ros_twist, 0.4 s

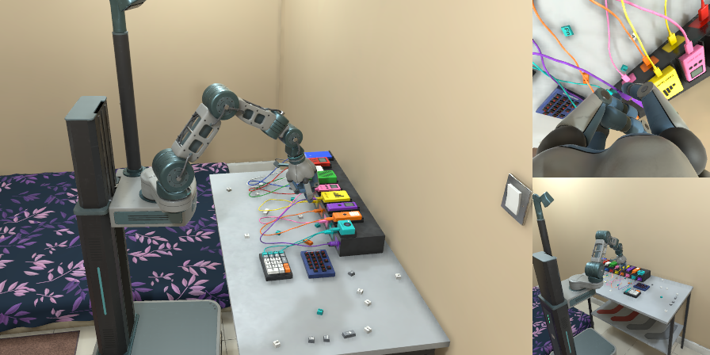R 588 6 143, 30 6 -95, 94 15 31, 0, tips 0 21 128, 14 0 161, 0 -19 95, -12 0 160. Base. Camera 322 -1707 1115, 6 89 -46, 100 -6 2

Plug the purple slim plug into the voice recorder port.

twist: {linear: {x: 0.019, y: 0.003, z: -0.065}, angular: {x: 0.00, y: 0.00, z: 0.00}}
gripper: {position: 0.000}
thumb: {thumb_x: 0.000, thumb_y: 0.000, thumb_z: 0.000}
index: {index_x: 0.000, index_y: 0.000, index_z: 0.000}
middle: {middle_x: 0.000, middle_y: 0.000, middle_z: 0.000}
ring: {ring_x: 0.000, ring_y: 0.000, ring_z: 0.000}
cmd_vel: {linear: {x: 0.000, y: 0.000}, angular: {z: 0.000}}
